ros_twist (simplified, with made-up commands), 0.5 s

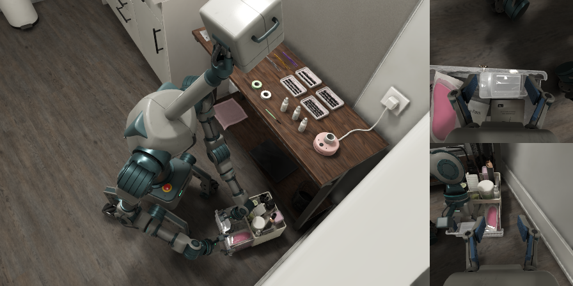R 476 -145 296, 59 58 -56, 70 -71 1, 64. L 400 -14 128, -39 -28 -88, -71 70 10, 91. Base. Camera 535 -558 1772, -20 51 -84, 91 41 3

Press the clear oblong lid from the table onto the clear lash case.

right_twist: {linear: {x: 0.000, y: -0.001, z: 0.000}, angular: {x: 0.00, y: 0.00, z: 0.00}}
right_gripper: {position: 0.064}
left_twist: {linear: {x: 0.005, y: 0.001, z: 0.006}, angular: {x: 0.02, y: 0.03, z: 0.00}}
left_gripper: {position: 0.075}
cmd_vel: {linear: {x: 0.000, y: 0.000}, angular: {z: 0.000}}
